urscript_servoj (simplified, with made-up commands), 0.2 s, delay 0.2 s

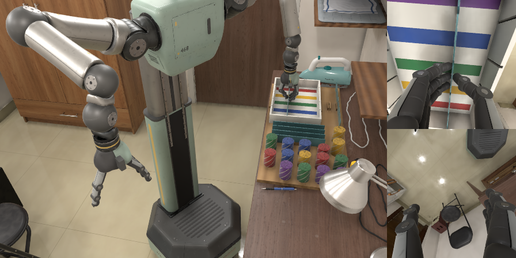R joints -12 119 3 105 -72 24 23, 420 -523 1188, 0 0 -100, 0 100 0, 126, tips 0 -75 145, 23 74 147, 0 74 147, -23 74 147. L joints 35 98 -109 103 -14 -8 125, 144 588 827, 4 4 -100, -81 -58 -5, 2, tips 0 12 145, 23 -8 147, 0 -8 147, -23 -8 147. Torso joints 886. Base. Camera 1081 -757 1880, -63 47 -61, 64 76 -7
right: servoj([-0.2089, 2.0739, 0.0470, 1.8406, -1.2515, 0.4238, 0.4045])
right: rq_move(0)
right: set_thumb([0.000, -0.075, 0.145])
right: set_index([0.023, 0.074, 0.147])
right: set_middle([0.000, 0.074, 0.147])
right: set_ring([-0.023, 0.074, 0.147])
left: servoj([0.6037, 1.7022, -1.8953, 1.7922, -0.2432, -0.1402, 2.1740])
left: rq_move(251)
left: set_thumb([0.000, 0.012, 0.145])
left: set_index([0.023, -0.008, 0.147])
left: set_middle([0.000, -0.008, 0.147])
left: set_ring([-0.023, -0.008, 0.147])
set_torso([0.886])
set_base([0.000, 0.000, 0.0000])

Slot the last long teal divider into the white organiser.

left: servoj([0.6041, 1.7011, -1.8941, 1.7904, -0.2446, -0.1396, 2.1743])
left: rq_move(226)
left: set_thumb([0.000, 0.017, 0.145])
left: set_index([0.023, -0.015, 0.147])
left: set_middle([0.000, -0.015, 0.147])
left: set_ring([-0.023, -0.015, 0.147])
set_base([0.000, 0.000, -0.0002])
